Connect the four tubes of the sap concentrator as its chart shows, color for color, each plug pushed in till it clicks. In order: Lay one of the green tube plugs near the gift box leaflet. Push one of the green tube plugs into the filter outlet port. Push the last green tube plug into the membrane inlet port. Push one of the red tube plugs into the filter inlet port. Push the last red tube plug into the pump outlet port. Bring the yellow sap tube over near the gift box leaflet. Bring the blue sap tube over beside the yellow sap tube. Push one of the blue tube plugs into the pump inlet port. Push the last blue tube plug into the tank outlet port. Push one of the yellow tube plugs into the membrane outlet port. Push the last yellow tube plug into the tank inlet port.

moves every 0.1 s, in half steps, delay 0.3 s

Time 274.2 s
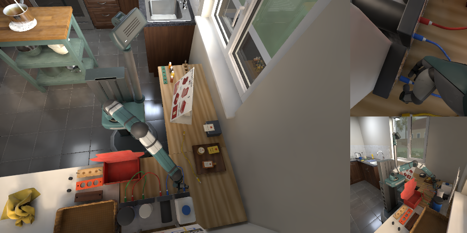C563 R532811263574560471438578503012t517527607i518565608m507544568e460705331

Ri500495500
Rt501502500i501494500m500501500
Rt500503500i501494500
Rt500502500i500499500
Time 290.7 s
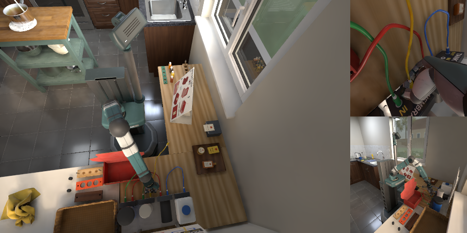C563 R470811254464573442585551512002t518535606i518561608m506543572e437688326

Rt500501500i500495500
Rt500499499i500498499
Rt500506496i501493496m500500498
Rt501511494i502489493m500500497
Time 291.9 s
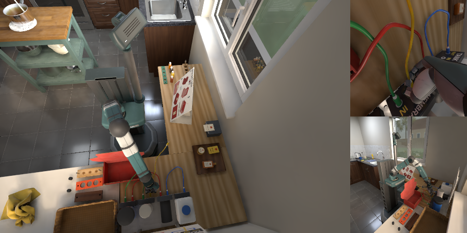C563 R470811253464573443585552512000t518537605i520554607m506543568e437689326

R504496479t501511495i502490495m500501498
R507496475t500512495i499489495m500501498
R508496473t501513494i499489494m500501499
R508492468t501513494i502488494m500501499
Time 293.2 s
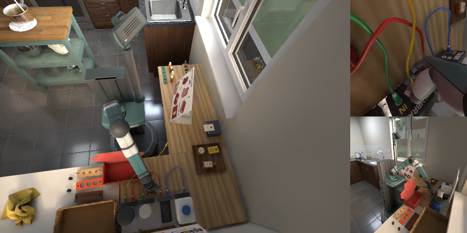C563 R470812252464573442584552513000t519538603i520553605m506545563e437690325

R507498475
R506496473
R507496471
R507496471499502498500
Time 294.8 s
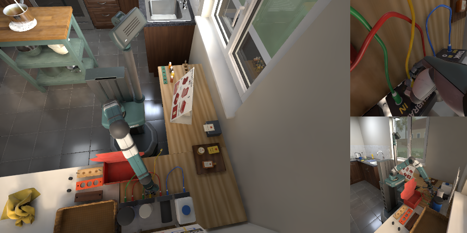C563 R469812250464573442584552513000t519538603i520553605m506545563e438691324

R503498497i501489495
R502500499t500507498i500493497m500499503
R503496503t499498501i499504500m500498507
R509484516502500499500t499491503i498512502m500499507
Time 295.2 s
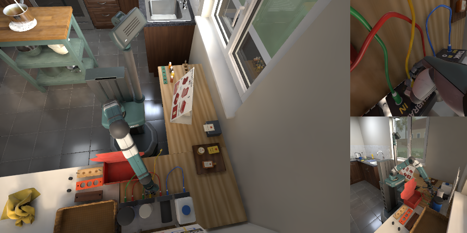C563 R469812251464573442585552512000t519538604i520554606m506545563e437690324

R516468532t499489503i498513501
R530452548503498497500t500491502m500500502
R545444557502496495500t500497500i500503500m500500505
R559442559502494495500t500500499m500500504
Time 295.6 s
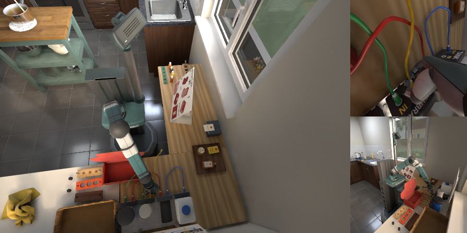C563 R471810253464573442585551513005t518532606i518561607m506543569e437687327

R569446562501496493500
R572456569504502489500
R568470581506508484500
R564486590508518479500
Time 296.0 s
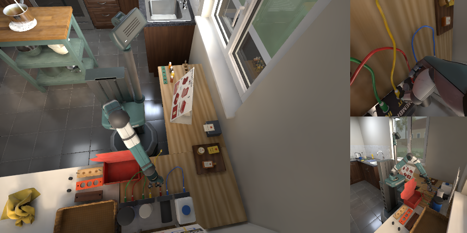C563 R481798265469575442586548516013t517527607i518567608m506544574e439678338

R555500596511526475500
R543512599514532472500
R530520603518534470500
R513526604519536470500
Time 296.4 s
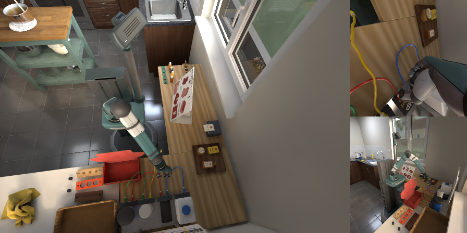C563 R495793283474582448593535509013t517527606i518567608m506544574e441673348

R495532603522538471500
R475536598522538471500
R462542593521536473500t499495500i499505500
R455554585520530476500
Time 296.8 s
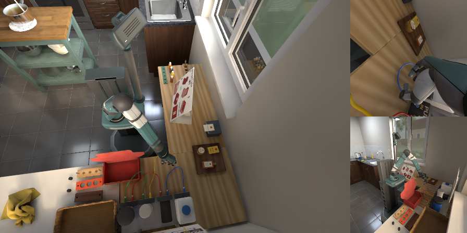C563 R500798305482592465598515487013t517527606i518567608m506544574e442671355

R452562576515524480500
R459564560511516486500
R465562544508510492500
R473552529505506496500
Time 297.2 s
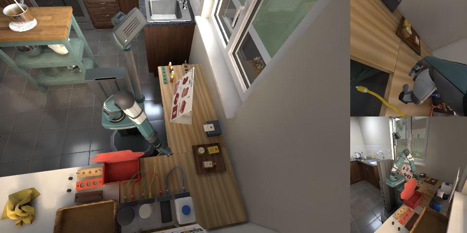C563 R492809325494598482593500464019t517523606i517571608m506544574e446673355

R480536520
R489518509502502499500
R497506503
hold
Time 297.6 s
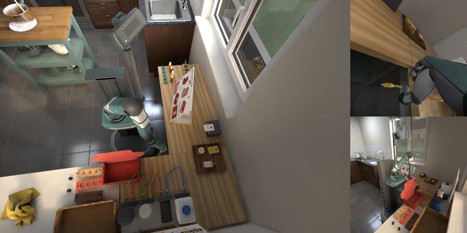C563 R485821334499599488591496458020t516523606i517572608m506544574e455682350

R500500500
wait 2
R502518504493492499500
R504538509485486496500
R504546509482482495500
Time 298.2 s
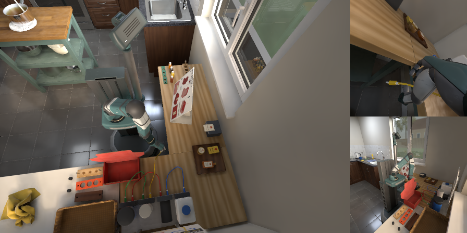C563 R484823334499599489590496457020t516523606i517572608m506544574e456683350

R504548509483484496500
R502548505488488497500
R503546501489492496500
R503540497
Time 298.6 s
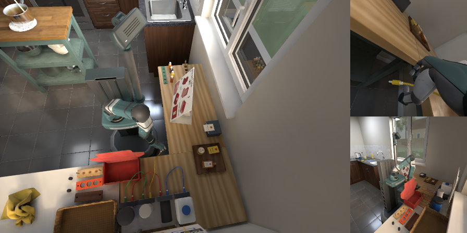C563 R485830336503598479594490467020t516523606i517572608m506544574e465695346

R502530495
R500516496
R499506498500500500500
hold
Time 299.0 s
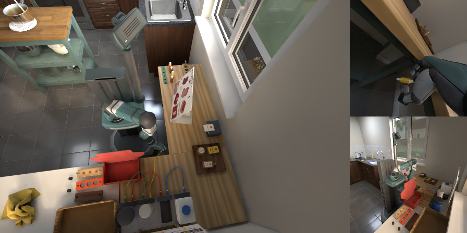C563 R485840335506596473595486473020t516523606i517572608m506544574e470706343

hold
hold
R501502497t500502500i500498500
R499506494500502500500t501505499i501495499m500500498
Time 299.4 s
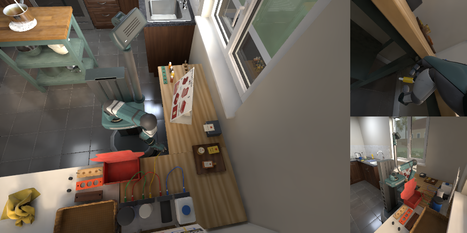C563 R485841335506596473595486473020t516523606i517572608m506544574e471707343

Rt501505500i501495500m500500501
Ri501495500m500500501
Ri500496500
Rt500501500i500495500
Rt500502500i500495500
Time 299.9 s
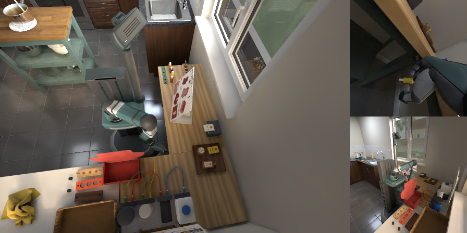C563 R485842334506596473595486472013t517527606i518567607m506544574e471708342

Rt500503500i500496501
Rt500504500i500495500
Rt500504500i500495500
Ri501495500
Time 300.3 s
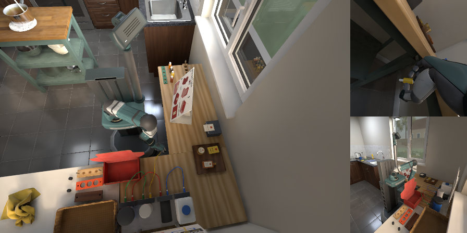C563 R485842334506596473595486472008t517529606i518562608m506544574e470708342

Rt500503500i500495500
Rt501501498i501497498m500500499
Rt501507497i501493496m500500497
Rt501510495i502491494
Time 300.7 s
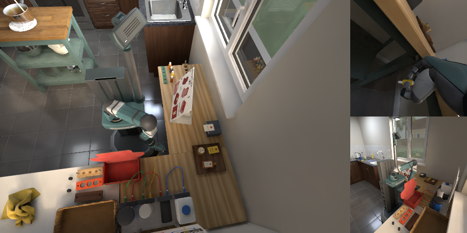C563 R485842334506596473595486472003t517533607i518557609m506544574e470708342

Rt500502501i500498501m500500501
Rt500501502
hold
Rt500504501
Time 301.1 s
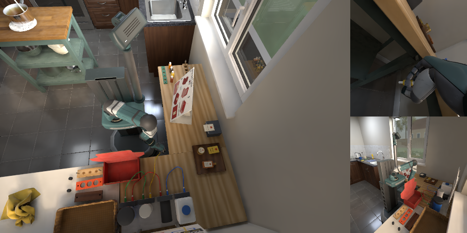C563 R485842334506596473595486472000t518539604i520550605m507544572e470708342

Rt500505500i500499500
Rt500503498i501497498
Rt501506495i502492495m500500497
Rt501509494i502489494m500500498
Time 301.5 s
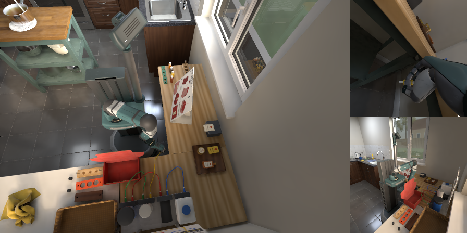C563 R485842334506596473595486472000t518540607i519552608m507543574e470708342

R500498500494494501500t501506496i501494496m500500498
R501496502485486500500t500497500i499506500m500500501
R502494504478482499500t499487501i498516501m500500502
R502494504475480498500t499486500i497518501
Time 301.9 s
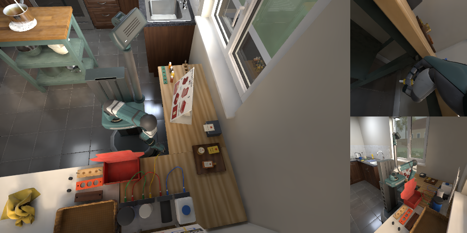C563 R485842334506596472595486472000t518540606i520550607m507544572e471708343

R499498503472480495500t500488500
R499500503470482491500t500494500
R501500502469484490500
R501500502468486488500
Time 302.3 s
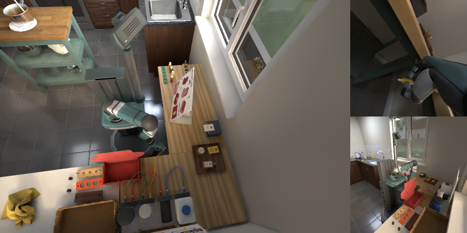C563 R486840334512590458598482488011t517529606i518566608m507543574e473713343

R501500502471488489500
R503500501475490489500
R501500502483494492500
hold
